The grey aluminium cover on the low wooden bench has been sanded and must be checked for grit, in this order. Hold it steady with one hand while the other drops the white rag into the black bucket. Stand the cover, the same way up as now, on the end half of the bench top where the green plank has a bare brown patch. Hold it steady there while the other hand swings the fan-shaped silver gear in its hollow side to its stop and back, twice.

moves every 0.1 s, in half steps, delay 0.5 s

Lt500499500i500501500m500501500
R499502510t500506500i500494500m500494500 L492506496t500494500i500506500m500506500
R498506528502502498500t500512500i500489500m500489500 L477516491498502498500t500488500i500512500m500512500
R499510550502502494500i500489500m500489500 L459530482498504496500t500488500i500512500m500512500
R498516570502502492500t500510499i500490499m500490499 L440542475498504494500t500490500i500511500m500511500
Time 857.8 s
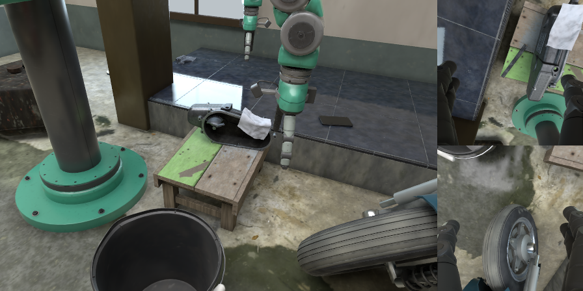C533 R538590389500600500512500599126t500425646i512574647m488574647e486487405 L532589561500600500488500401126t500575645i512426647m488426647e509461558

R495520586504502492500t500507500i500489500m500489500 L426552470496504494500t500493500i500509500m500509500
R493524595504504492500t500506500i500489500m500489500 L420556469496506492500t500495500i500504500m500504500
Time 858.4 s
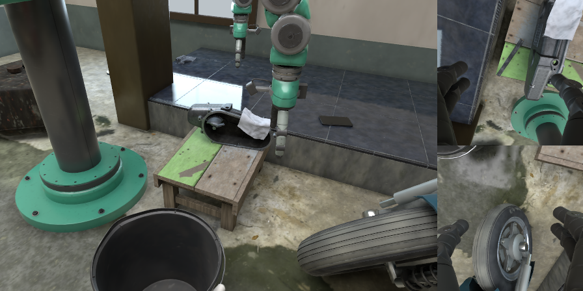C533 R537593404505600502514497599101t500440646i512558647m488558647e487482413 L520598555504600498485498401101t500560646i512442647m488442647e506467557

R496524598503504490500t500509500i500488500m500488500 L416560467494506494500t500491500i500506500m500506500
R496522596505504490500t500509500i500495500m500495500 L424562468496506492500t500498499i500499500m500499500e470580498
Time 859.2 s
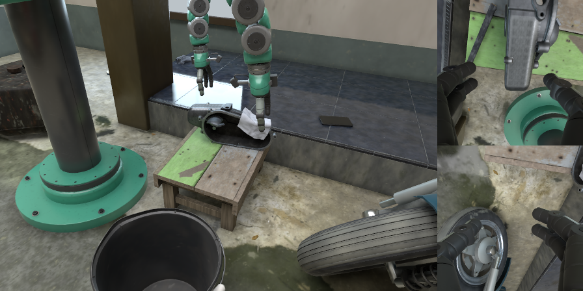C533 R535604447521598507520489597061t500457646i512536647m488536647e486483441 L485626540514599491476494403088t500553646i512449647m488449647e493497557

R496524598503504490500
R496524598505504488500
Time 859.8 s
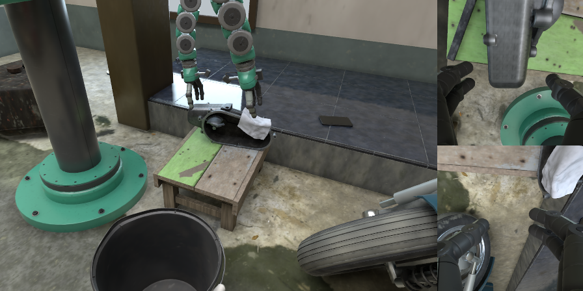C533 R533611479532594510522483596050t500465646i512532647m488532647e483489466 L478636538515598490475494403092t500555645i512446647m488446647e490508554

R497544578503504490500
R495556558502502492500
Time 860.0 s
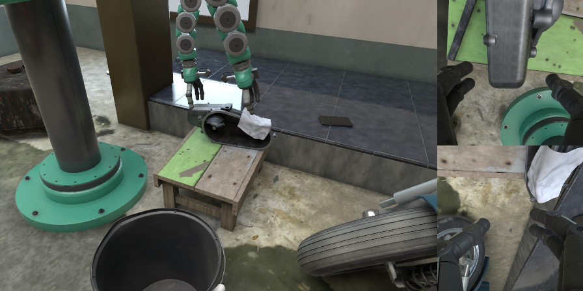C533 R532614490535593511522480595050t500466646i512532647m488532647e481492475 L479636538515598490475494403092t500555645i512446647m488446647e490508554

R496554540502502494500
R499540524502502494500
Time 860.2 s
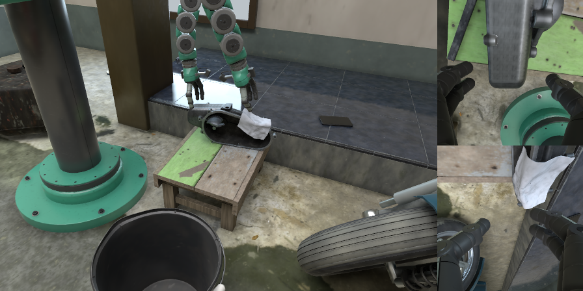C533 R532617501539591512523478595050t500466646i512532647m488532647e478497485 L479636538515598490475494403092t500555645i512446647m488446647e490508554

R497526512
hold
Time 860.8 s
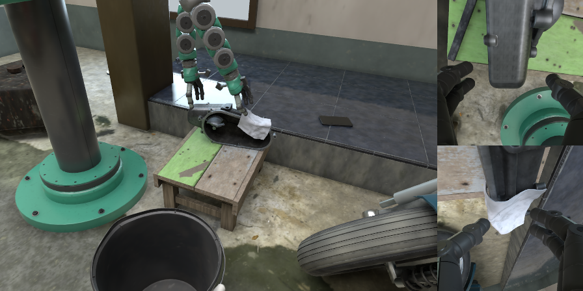C533 R531631516545588513524474594050t500466646i512533647m488533647e471514499 L479636538515598490475494403092t500555645i512446647m488446647e490508554

R500508500 L500522500t500486500i500511500m500511500
R500510500 L500532500t500489500i500511500m500511500
R500512500 L502536500i500511500m500511500
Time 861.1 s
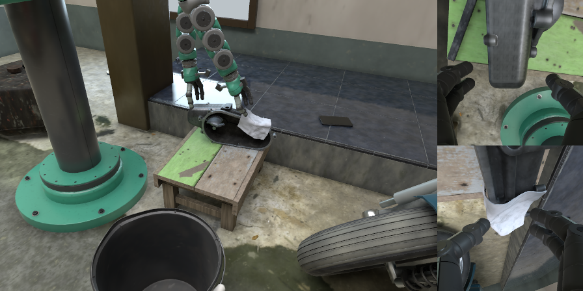C533 R531631517546588513524474594050t500466646i512533647m488533647e471514500 L479636538515598490475494403092t500555645i512446647m488446647e490508554

R500512500 L502534498i500511500m500511500
R500512500 L498528500t500498500i500512500m500512500
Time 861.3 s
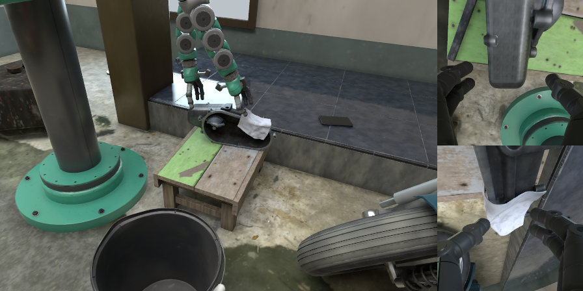C533 R531631517546588513524474594050t500466646i512533647m488533647e471514499 L479636538515598490475494403089t500552645i512447647m488447647e490509553

R498512500 L498518500t500495500i500512500m500512500
R498512500 Lt500490500i500500499m500512500
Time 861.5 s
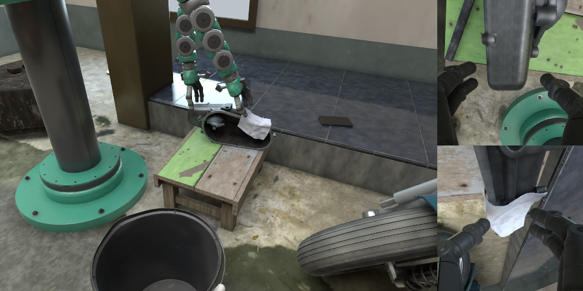C533 R531632517546588513524474594050t500466646i512533647m488533647e470515499 L478640538515598489475494403072t500543645i512454647m488454647e490512551

R500512500 Lt500499500i500501500m500501500
R500512500 L500502500t500491499i500506499m500504499
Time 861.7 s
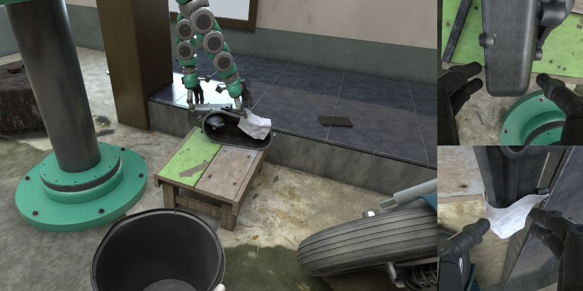C533 R531634517546588513524474594050t500466646i512533647m488533647e470517499 L479644538515598489475494403065t500542645i512460647m488460647e490516549

R500512500 Lt500484497i500513498m500511497
R500510500 Lt500478496i500516497m500516496
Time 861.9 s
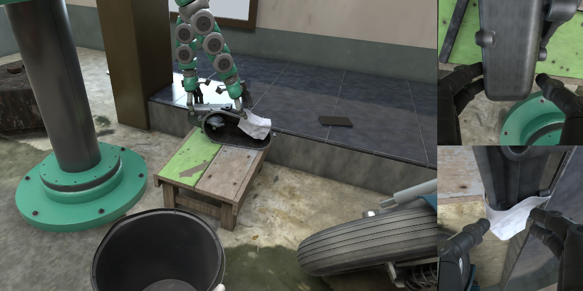C533 R531635517546588513524474594050t500466646i512533647m488533647e470518499 L478646538515598490475494403058t500541645i512466647m488466647e489518548

R502510500 Lt500479496
R502510500 Lt500478495i500517496m500517496
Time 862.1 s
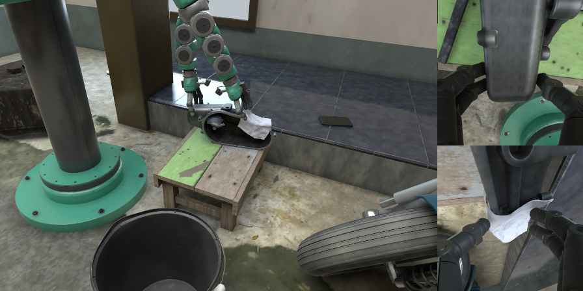C533 R531636517546588513524474594050t500466646i512533647m488533647e470520499 L479646538515598490475494403057t500540646i512465647m488467648e489518547

R500510500
R500510500
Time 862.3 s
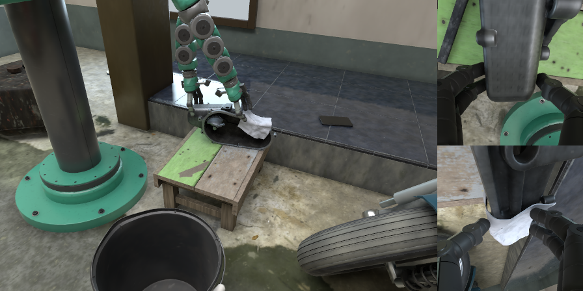C533 R531638517545588513524474594050t500466646i512533647m488533647e469521499 L478646538515598490475494403056t500540645i512466647m488467647e489518547

R500508500 Lt500479496
hold
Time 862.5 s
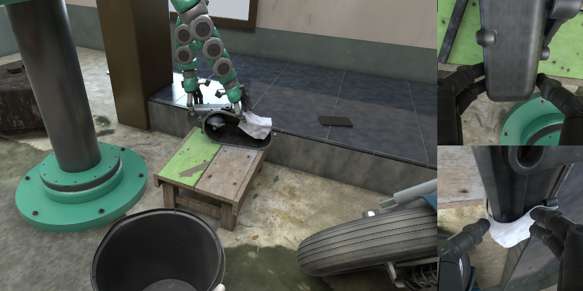C533 R531639517545588513524474594050t500466646i512533647m488533647e469523499 L479646538515598489475494403055t500539645i512466647m488468647e489518548

hold
R500504500500498500500t500501500i500499500m500499500
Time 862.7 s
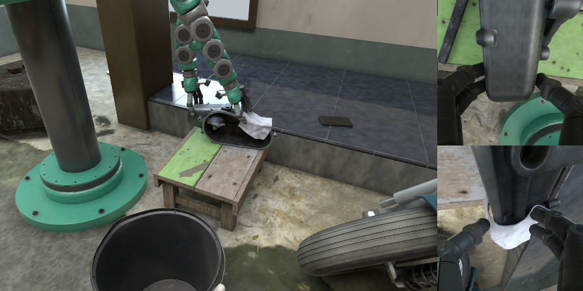C533 R531640517546588513524474594050t500466646i512533647m488533647e469524499 L479646538515598489475494403055t500539645i512466647m488468647e489518548

R504502500500496500500t500505500i500495500m500495500
hold
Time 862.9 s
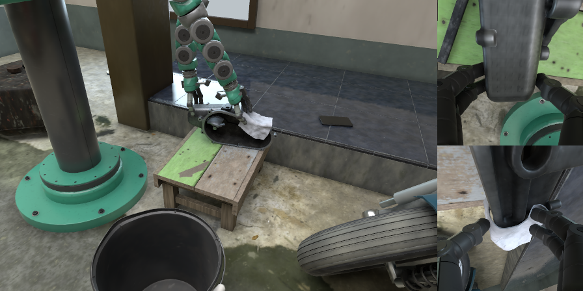C533 R531640517546588513524474594050t500466646i512533646m488533647e469524499 L479646538515598489475494403055t500539645i512467646m488468647e489518548

R500500500t500505500m500495500
R498496500500500502500t500506500i500495500m500494500
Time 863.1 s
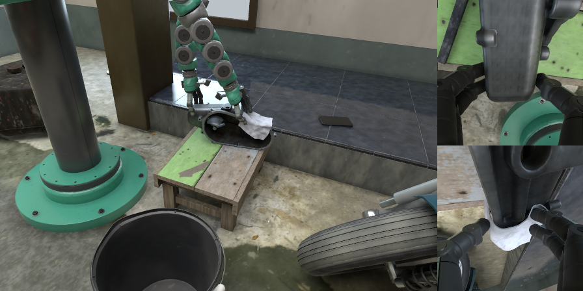C533 R531640517546588513524473593050t500466646i512532646m488533647e469524499 L479646538515598489475493403055t500539645i512467646m488468647e489518548

R500492500504498504500m500494500
R502488498508498506500t500506500i500495500m500495500 L500500500500500500500
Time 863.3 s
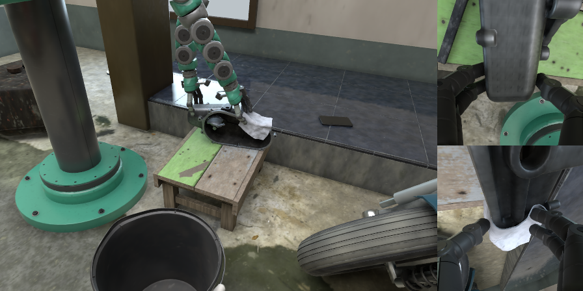C533 R532640517546588514522473594048t500467646i512532646m488532647e469525498 L479646538515598489475493403055t500539645i512467646m488468647e489518548

R502486496510496507500t500506499i500495500m500494500
R504488496510496507500t500507499i500495500m500494500 L500502500
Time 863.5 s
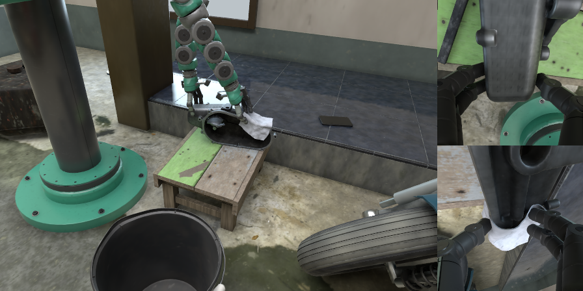C533 R532640517546588514522473594043t500469646i512530647m488528647e469524498 L478646538515598489475493403055t500539645i512467646m488468647e489518548

R504490498512496507500t500507499i500495500m500494500
R504492498512498507500i500495500m500494500
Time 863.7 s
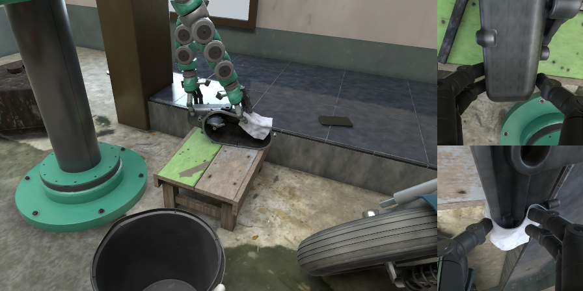C533 R531640517544588516522472594037t500471646i512527646m488525647e471523496 L478646538515598489475493403055t500539645i512467646m488468647e489518548

R502494500510498505500t500506500i500495500m500494500
R500498502508498506500t500501500i500495500m500494500
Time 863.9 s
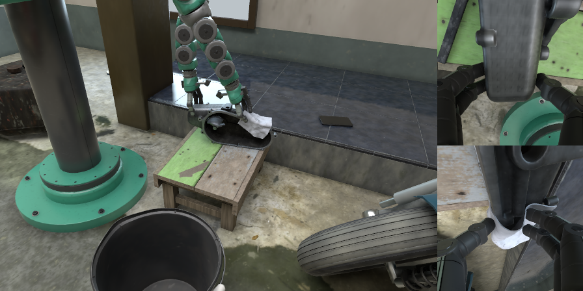C533 R531638516542589519522470593033t500474646i512525647m488522647e473522491 L478646538515598489475493403055t500539645i512467646m488468647e489518548

Ri500495500m500494500
R500502502504498504500i500495500m500494500e502504494
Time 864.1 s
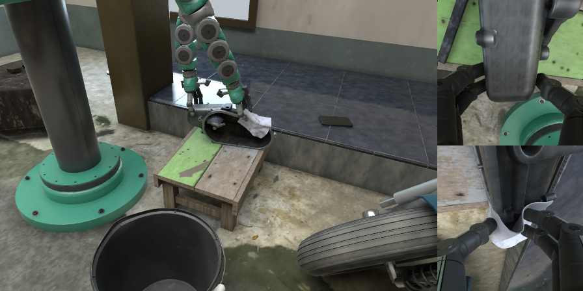C533 R532637516540589523522467592027t500476646i512522647m488518647e475521485 L478646538515598489475493403055t500539645i512467646m488468647e489518548

Ri500495500m500494500e502504498
Ri500495500m500494499
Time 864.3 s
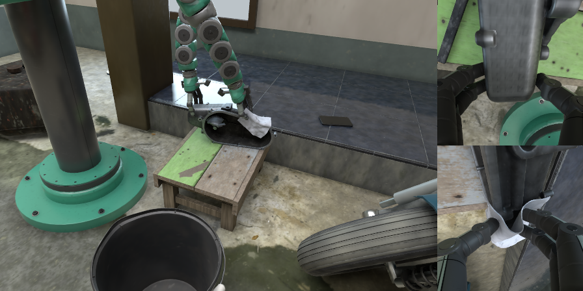C533 R532636516538589526522464591022t500478646i512519647m488515647e476521481 L478646538515598489475493403055t500539645i512467646m488468647e489518548

Ri500498500m500494499
Ri500500499m500494500
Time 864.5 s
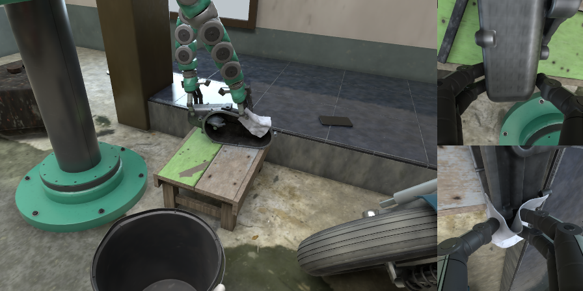C533 R532636516536589528522463590020t500477646i512516647m488512647e476522479 L479646538515598489476493403055t500539645i512467646m488468647e489518548

R500500500
R500498502t500505498i500496499m500499499
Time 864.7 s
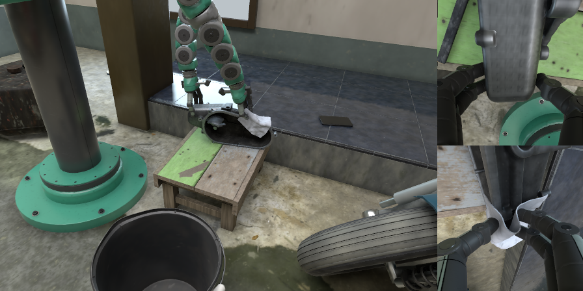C533 R532636516535589529522462590017t500477646i512514647m488509647e476522478 L479646538515598489476493403055t500539645i512466646m488468647e489518548

R500494502t500508498i500494499m500498498
R500480504t500509497i500494498m500498497
